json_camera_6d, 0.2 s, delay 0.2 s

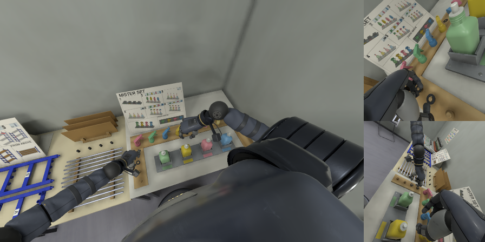R 26 80 637, -5 55 83, -100 0 -6, 13, tips 14 27 125, 15 67 126, 7 43 74, -10 40 66, -21 39 59. L -271 244 778, 0 55 83, -23 81 -54, 21, tips 17 -22 106, 17 -72 108, 6 -43 75, -10 -41 66, -22 -39 59. Base. Head -31 56. Camera 830, 0 -56 -83
{"right": {"position": [0.026, 0.080, 0.637], "rotation": [0.032, 0.835, -0.550, -0.998, -0.002, -0.061], "gripper": 0.013, "thumb": [0.014, 0.027, 0.125], "index": [0.015, 0.067, 0.126], "middle": [0.007, 0.043, 0.074], "ring": [-0.010, 0.040, 0.066], "little": [-0.021, 0.039, 0.059]}, "left": {"position": [-0.271, 0.244, 0.778], "rotation": [0.974, 0.188, -0.125, -0.226, 0.811, -0.540], "gripper": 0.021, "thumb": [0.017, -0.022, 0.106], "index": [0.017, -0.072, 0.108], "middle": [0.006, -0.043, 0.075], "ring": [-0.010, -0.041, 0.066], "little": [-0.022, -0.039, 0.059]}, "base": [0.000, 0.000, 0.000], "head": [-0.547, 0.980]}

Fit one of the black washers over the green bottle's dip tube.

{"right": {"position": [0.026, 0.080, 0.637], "rotation": [0.032, 0.835, -0.550, -0.998, -0.002, -0.061], "gripper": 0.013, "thumb": [0.015, 0.027, 0.125], "index": [0.015, 0.067, 0.126], "middle": [0.006, 0.043, 0.074], "ring": [-0.010, 0.040, 0.066], "little": [-0.021, 0.039, 0.059]}, "left": {"position": [-0.273, 0.262, 0.806], "rotation": [0.974, 0.188, -0.124, -0.225, 0.810, -0.541], "gripper": 0.021, "thumb": [0.017, -0.021, 0.106], "index": [0.017, -0.073, 0.108], "middle": [0.006, -0.043, 0.075], "ring": [-0.010, -0.041, 0.066], "little": [-0.021, -0.039, 0.059]}, "base": [0.000, 0.000, 0.000], "head": [-0.547, 0.979]}
